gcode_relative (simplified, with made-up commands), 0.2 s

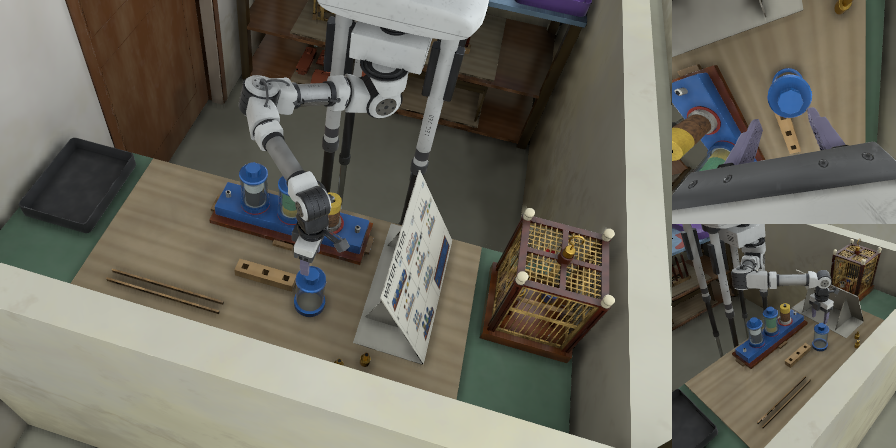R 740 -38 212, 0 1 -100, 100 -6 0, 64. Base. Camera 1520 170 1446, -59 -12 -80, -28 96 7

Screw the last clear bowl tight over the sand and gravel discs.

G91 G1 X6.7 Y4.0 Z-12.1 A0.0 B0.0 C2.4 S64.1
